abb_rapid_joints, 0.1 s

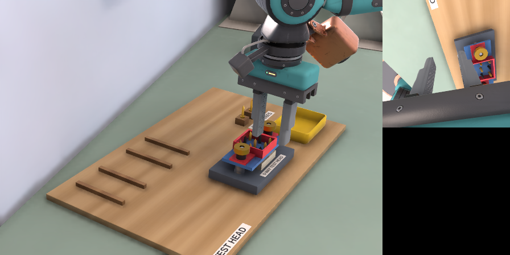R joints -42 1 95 0 84 135, 513 409 146, 0 0 -100, 100 -6 0, 36. Camera 200 1178 575, 46 -76 -46, -84 -53 5
MoveAbsJ [-42.0,1.2,94.7,0.3,84.0,135.3], vmax, fine, tool0;
g_MoveTo 36.1;

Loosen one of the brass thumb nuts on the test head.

MoveAbsJ [-38.2,3.2,93.9,-0.2,83.1,144.5], vmax, fine, tool0;
